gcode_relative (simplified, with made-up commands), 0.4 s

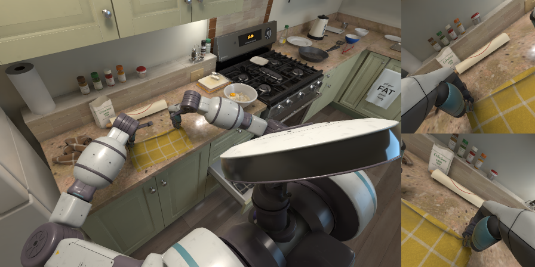R 787 -186 993, -1 -1 -100, 100 -5 -1, 0, tips 21 45 154, 30 62 155, 6 60 153. L 799 81 995, 0 0 -100, -100 5 0, 0, tips 22 -48 154, 31 -65 155, 6 -62 154. Base. Camera 34 264 1796, 54 -45 -71, -61 -79 4

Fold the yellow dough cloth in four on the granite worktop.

T1 G91 G1 X17.4 Y-2.6 Z20.0 A0.0 B0.0 C1.0 S0.0
T2 G91 G1 X13.9 Y-3.2 Z20.5 A0.0 B0.0 C0.5 S0.0
